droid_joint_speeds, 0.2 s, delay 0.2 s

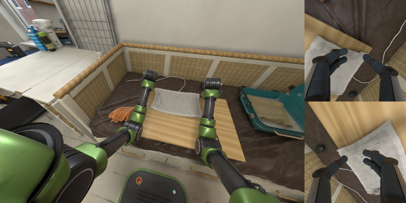R joints -2 37 91 -19 -74 -158, 756 -236 165, 28 -5 -96, -88 38 -28, 36, tips 0 -27 146, 12 26 147, -12 26 146. L joints -7 37 91 -24 -76 -153, 753 200 162, 28 6 -96, 87 40 28, 37, tips 0 28 146, 12 -26 147, -12 -27 147. Torso joints 237. Base. Head 14 48. Camera 111 19 719, 65 16 -74, 24 -97 0

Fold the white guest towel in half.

[0.00, -0.09, 0.25, 0.01, -0.38, -0.07, 0.71, 0.000, 0.000, 0.000, 0.000, 0.000, 0.000, 0.000, 0.000, 0.000, -0.09, -0.04, 0.17, -0.03, -0.39, -0.03, 0.71, 0.000, 0.000, 0.000, 0.000, 0.000, 0.000, 0.000, 0.000, 0.000, 0.000, 0.000, 0.000, 0.00, 0.00, 0.00]
